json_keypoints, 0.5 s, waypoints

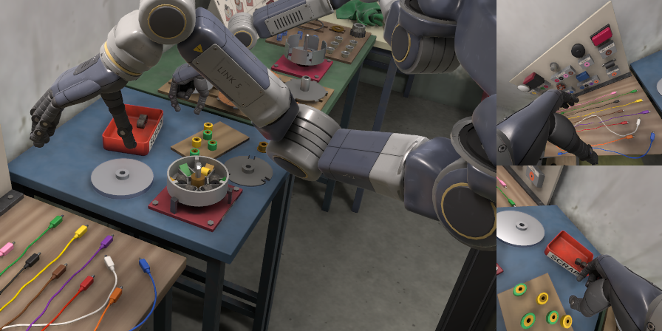R 528 -470 84, 0 -1 -100, 100 -6 0, 18, tips 15 24 124, 15 70 125, 7 44 74, -10 40 66, -22 39 60. L 589 66 337, 0 0 -100, -100 0 0, 96, tips 15 12 123, 21 -106 124, 4 -106 125, -13 -107 122, -28 -104 102. Base. Camera 351 742 803, 1 -81 -58, -99 -8 9
{"right": {"points": [528.2, -469.2, 203.5, 509.4, -468.9, 83.5, 547.3, -471.1, 83.6], "thumb": [14.8, 24.0, 123.9], "index": [15.3, 70.2, 125.3], "middle": [6.7, 43.8, 74.3], "ring": [-9.6, 40.2, 65.6], "little": [-21.5, 39.0, 59.5]}, "left": {"points": [589.4, 65.8, 456.5, 531.1, 66.1, 336.7, 647.1, 66.0, 336.4], "thumb": [15.1, 12.0, 123.1], "index": [21.1, -105.6, 124.2], "middle": [4.0, -106.2, 125.3], "ring": [-12.5, -106.9, 121.5], "little": [-28.1, -104.4, 102.2]}, "base": [0.0, 0.0, 0.000]}

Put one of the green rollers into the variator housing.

{"right": {"points": [460.4, -462.4, 177.7, 440.8, -461.7, 57.7, 479.2, -463.8, 57.6], "thumb": [15.0, 24.6, 123.9], "index": [15.3, 70.0, 125.2], "middle": [6.6, 43.7, 73.7], "ring": [-9.6, 40.5, 65.5], "little": [-21.3, 39.0, 59.6]}, "left": {"points": [589.9, 66.1, 457.3, 531.7, 66.3, 337.4, 647.7, 66.2, 337.2]}, "base": [-0.1, -0.1, 0.000]}
